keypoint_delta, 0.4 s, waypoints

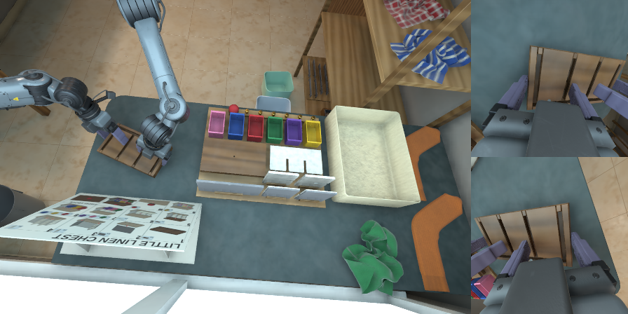R -395 759 376, 22 95 -21, -89 29 36, 85. L -247 760 312, -30 95 2, -87 -28 41, 85. Base. Camera 796, 6 92 38, 100 -7 0

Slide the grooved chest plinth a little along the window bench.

R501492475517495529518500492 L499497525492496469493499506 B500500500
